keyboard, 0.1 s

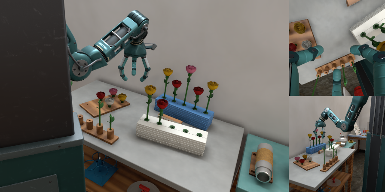R -16 353 860, 1 100 0, 4 0 -100, 62, tips 0 -39 152, 34 20 152, -34 19 152. Base. Camera 583, 4 46 89, 100 -8 0

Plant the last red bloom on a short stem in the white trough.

> a14 f10 w13 e1
